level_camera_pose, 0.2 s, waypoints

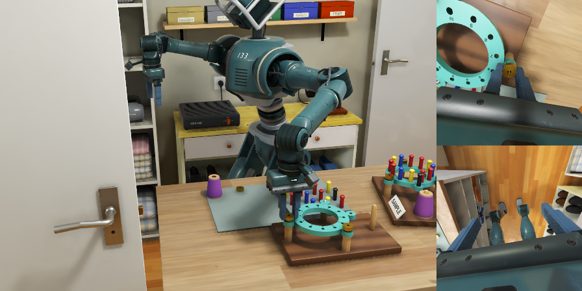R -258 433 1652, 0 100 0, -40 0 92, 110. L 168 574 996, 0 100 0, -97 0 -23, 24. Base. Camera 673, -1 36 93, 100 3 0
R436608663500600500460500592110 L542644499500600500403500477024 B500500500

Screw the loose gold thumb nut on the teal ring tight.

L542644499500600500424500565000
